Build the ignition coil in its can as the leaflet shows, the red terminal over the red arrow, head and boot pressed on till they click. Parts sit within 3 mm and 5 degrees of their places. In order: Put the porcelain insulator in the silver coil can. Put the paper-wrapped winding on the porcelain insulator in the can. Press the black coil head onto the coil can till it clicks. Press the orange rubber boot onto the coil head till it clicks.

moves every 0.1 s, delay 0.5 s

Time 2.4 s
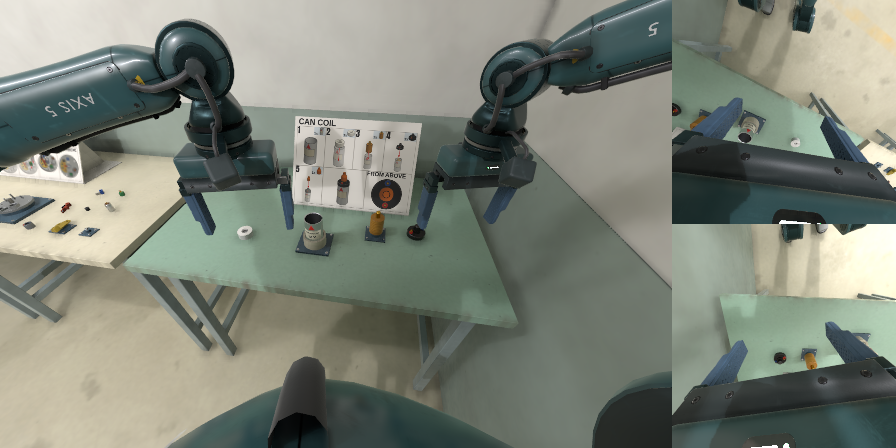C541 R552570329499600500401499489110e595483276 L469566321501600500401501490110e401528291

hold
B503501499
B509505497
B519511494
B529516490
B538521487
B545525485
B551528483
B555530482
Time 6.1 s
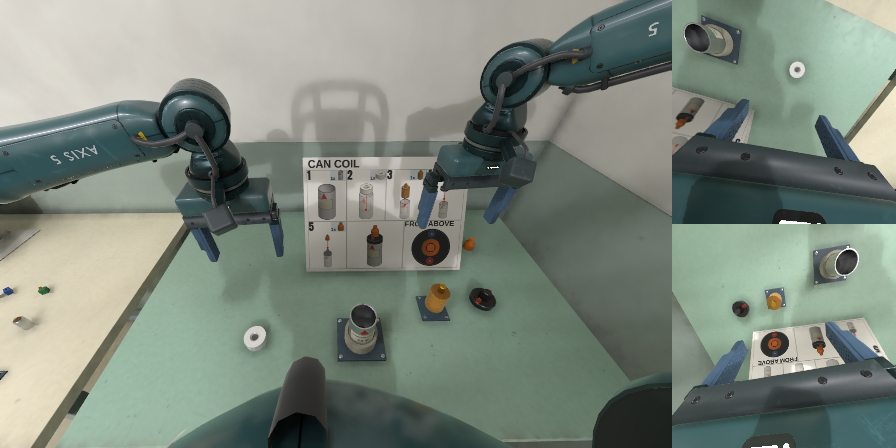C541 R552570329499600500401499489110e595483276 L465581316501600500401501490088e395536288

L494541493500500500495e494515493
L495540496
L496537498
L498534499
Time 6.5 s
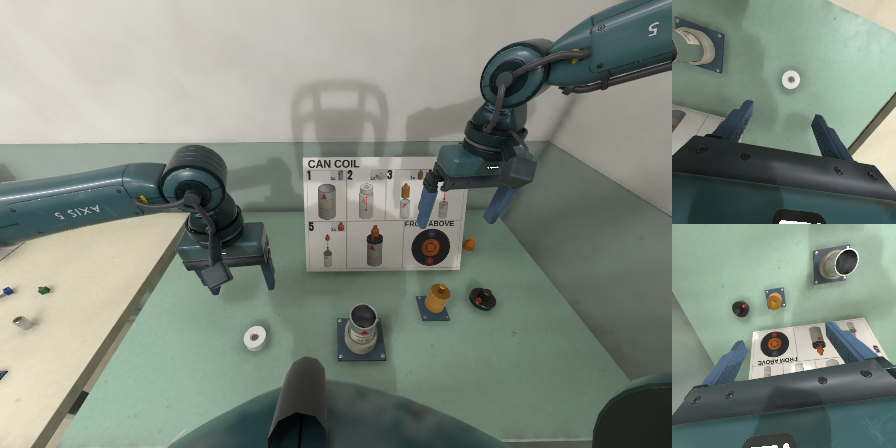C541 R552570329499600500401499489110e595483276 L461597310501600500401501490077e390544283

L500530500
L501524500
L501518499
L501510499
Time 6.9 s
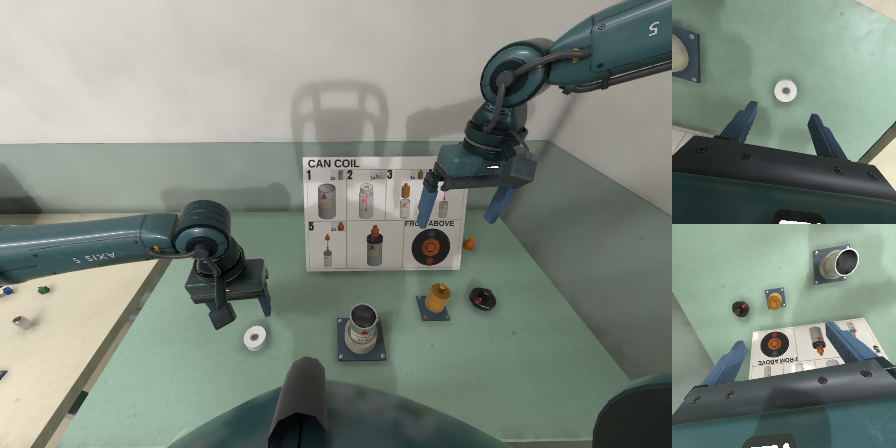C541 R552570329499600500401499489110e595483276 L459612308501600500401501490072e389549281

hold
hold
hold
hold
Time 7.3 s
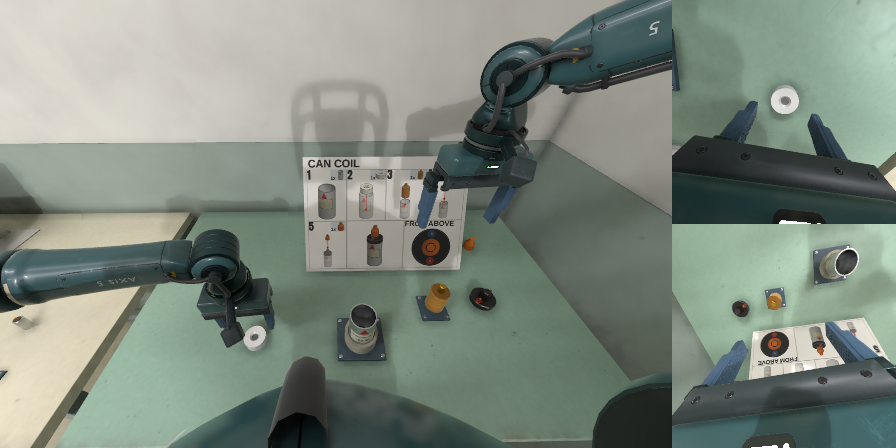C541 R552570329499600500401499489110e595483276 L459624308501600500401501490072e389555281

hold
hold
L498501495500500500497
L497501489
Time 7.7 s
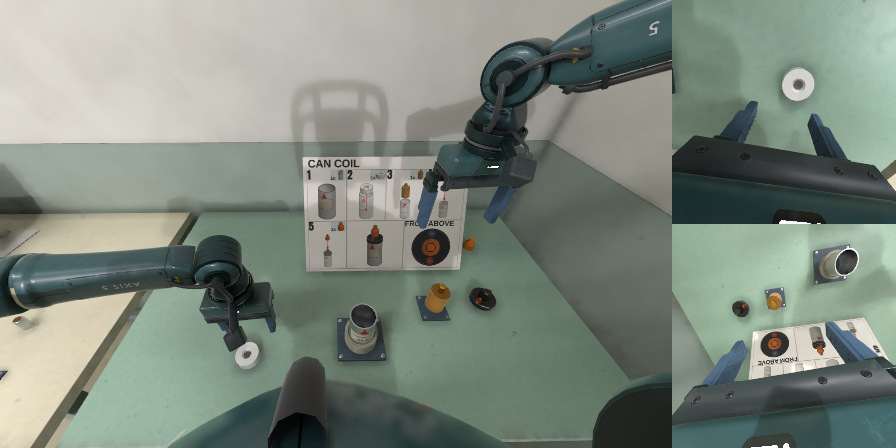C541 R552570329499600500401499489110e595483276 L459625308501600500401501490072e390557281

L496501483500500500497
L495501481500500500496
L494503479
L495506479
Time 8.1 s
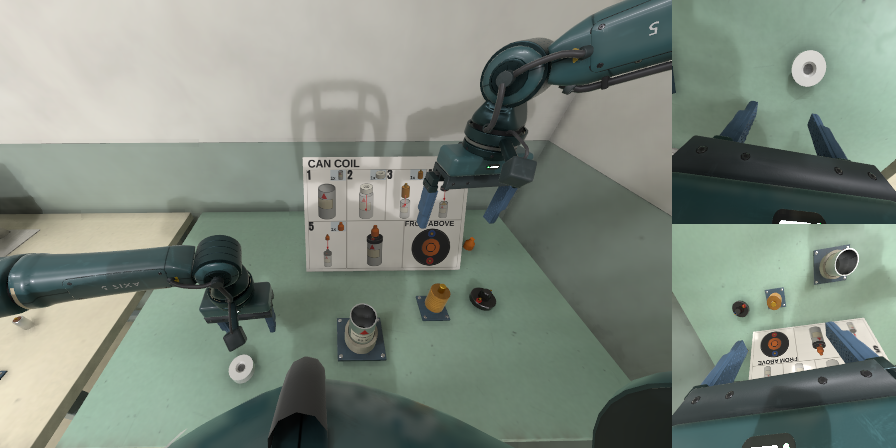C541 R552570329499600500401499489110e595483276 L459625307501600500401501490069e389557280

L496512484
L498517489
L500517494
L500514497499500500497
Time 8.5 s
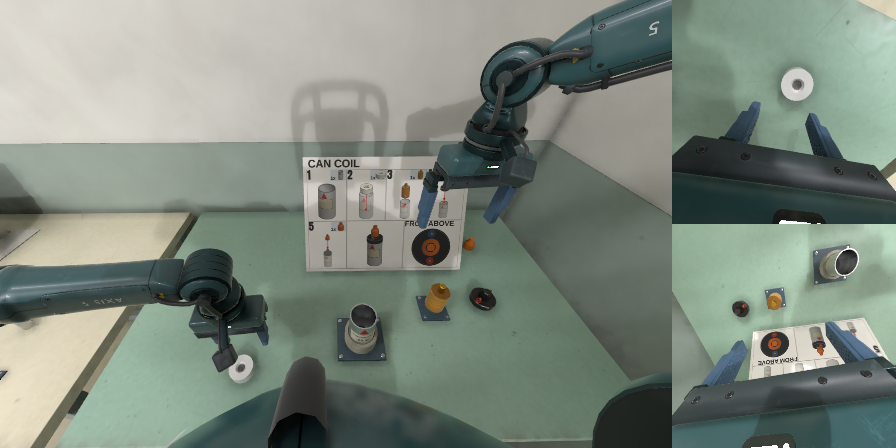C541 R552570329499600500401499489110e595483276 L457626299501600500401501490065e386557276

L500508500
hold
hold
hold
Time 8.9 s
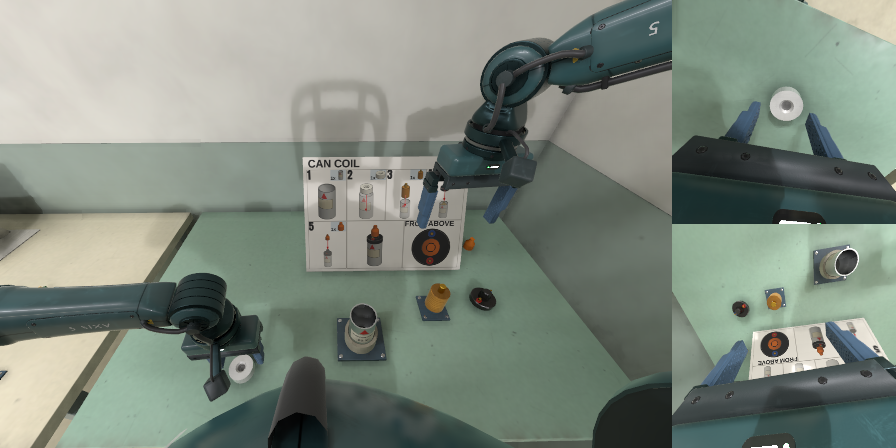C541 R552570329499600500401499489110e595483276 L456631294501600500401501489065e385559274

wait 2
L500499498500500500497
L500499497500500500493
L500500497
L500501497
hold
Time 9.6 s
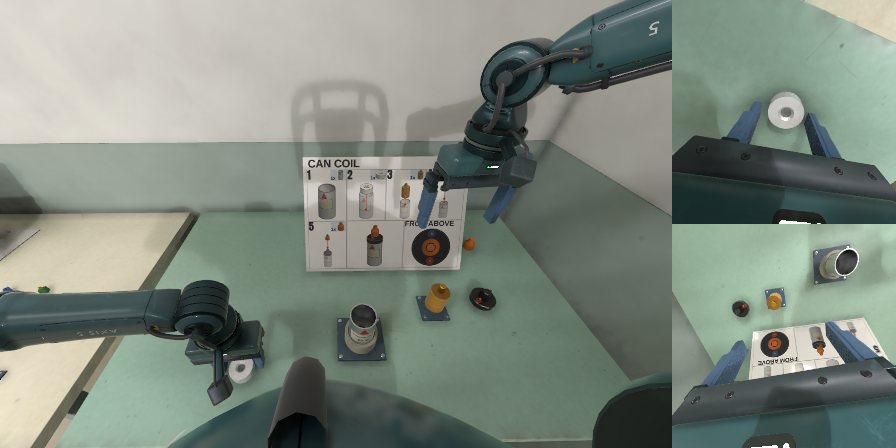C541 R552570329499600500401499489110e595483276 L456634294502600499401501490062e385561274

hold
L500500500500500500486
hold
hold
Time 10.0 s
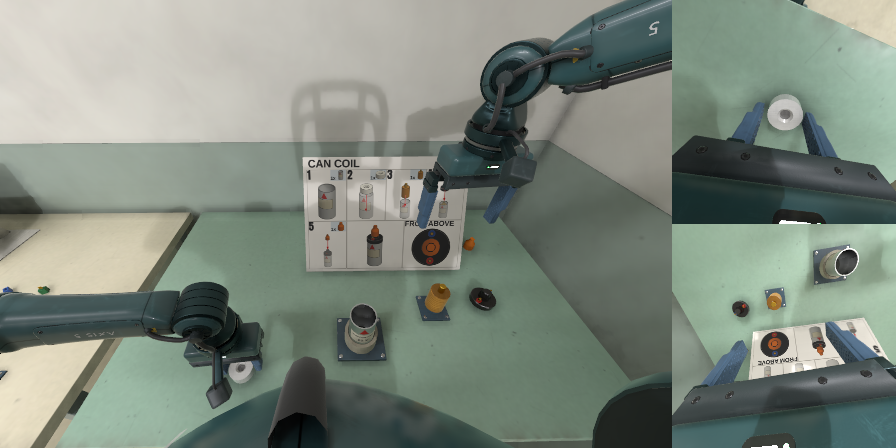C541 R552570329499600500401499489110e595483276 L456634293502600499401501490055e385561274

hold
hold
hold
L501492500
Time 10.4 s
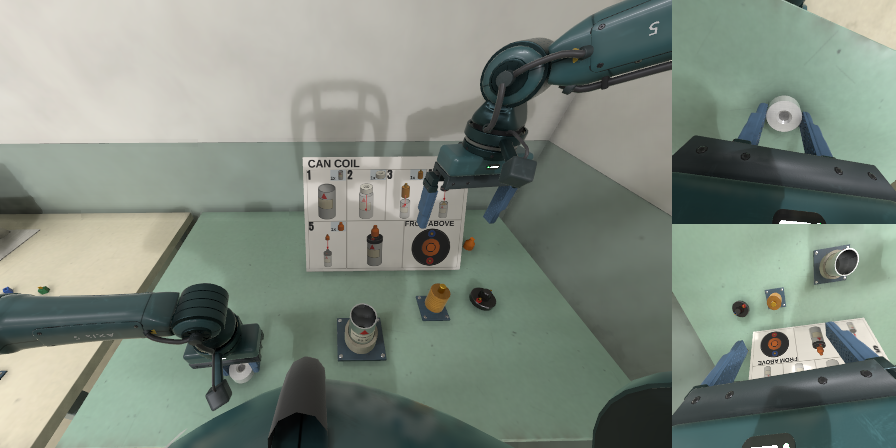C541 R552570329499600500401499489110e595483276 L456634293501600499401501489045e385561274

L501484501
L501477501
L501474500
L502470500
L503467500
L505463501
